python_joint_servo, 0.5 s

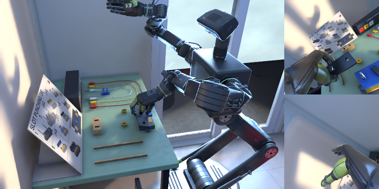R joints 116 53 -61 122 -144 89 -24, 469 -205 564, 85 51 17, 51 -86 2, 96, tips 15 -12 123, 21 106 124, 4 106 125, -13 107 122, -28 104 102. L joints 125 39 -112 138 56 -77 108, 419 97 154, 24 -6 -97, -97 -1 -24, 44, tips 15 -17 125, 23 -75 125, 5 -75 125, -10 -42 57, -22 -41 52. Torso joints 305. Camera 608 1001 815, -18 -83 -52, -98 21 0
right.servo_j([2.018, 0.917, -1.057, 2.137, -2.511, 1.545, -0.418])
right.gripper.move(0.096)
right.move_thumb(0.015, -0.012, 0.123)
right.move_index(0.021, 0.106, 0.124)
right.move_middle(0.004, 0.106, 0.125)
right.move_ring(-0.013, 0.107, 0.122)
right.move_little(-0.028, 0.104, 0.102)
left.servo_j([2.180, 0.672, -1.955, 2.417, 0.986, -1.349, 1.887])
left.gripper.move(0.044)
left.move_thumb(0.015, -0.017, 0.125)
left.move_index(0.023, -0.075, 0.125)
left.move_middle(0.005, -0.075, 0.125)
left.move_ring(-0.010, -0.042, 0.057)
left.move_little(-0.022, -0.041, 0.052)
torso.move(0.305)

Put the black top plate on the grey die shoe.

right.servo_j([2.019, 0.918, -1.057, 2.138, -2.511, 1.546, -0.418])
left.servo_j([2.187, 0.296, -1.757, 2.170, 1.352, -1.436, 1.918])
left.gripper.move(0.029)
left.move_thumb(0.019, -0.059, 0.110)
left.move_index(0.021, -0.053, 0.119)
left.move_middle(0.005, -0.054, 0.118)
left.move_little(-0.021, -0.041, 0.052)
